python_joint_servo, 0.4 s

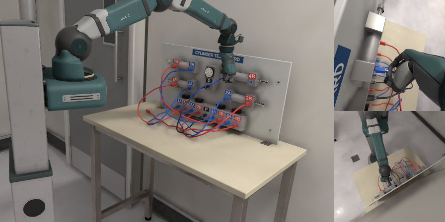R joints -7 56 55 65 105, 734 111 1110, 13 60 -79, -8 -79 -61, 0, tips 16 38 106, 19 53 107, 7 46 62. Torso joints 795. Base. Camera -116 -1030 1396, 43 85 -31, 90 -43 5
arm.servo_j([-0.121, 0.978, 0.966, 1.136, 1.834])
arm.gripper.move(0.000)
arm.move_thumb(0.016, 0.038, 0.106)
arm.move_index(0.019, 0.053, 0.107)
arm.move_middle(0.007, 0.046, 0.062)
torso.move(0.795)
base.move(0.000, 0.000, 0.000)

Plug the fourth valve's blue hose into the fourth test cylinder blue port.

arm.servo_j([-0.122, 0.978, 0.964, 1.141, 1.824])
arm.move_thumb(0.021, 0.060, 0.089)
arm.move_index(0.025, 0.028, 0.088)
